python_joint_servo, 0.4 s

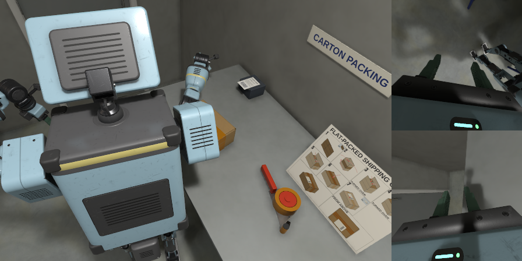R joints 65 7 31 55 -16 -58 41, 705 -512 134, 67 -29 -68, -73 -40 -55, 34. L joints 114 74 -98 127 94 -80 8, 373 309 228, 15 -14 -98, -70 -71 0, 70. Torso joints 505. Base. Camera -531 -71 1066, 62 -20 -76, -29 -96 2
right.servo_j([1.128, 0.117, 0.548, 0.953, -0.281, -1.006, 0.716])
right.gripper.move(0.034)
left.servo_j([1.992, 1.298, -1.716, 2.219, 1.640, -1.393, 0.139])
left.gripper.move(0.070)
torso.move(0.505)
base.move(0.000, 0.000, 0.000)

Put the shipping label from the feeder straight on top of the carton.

right.servo_j([0.997, 0.308, 0.579, 1.284, 0.088, -1.424, 0.157])
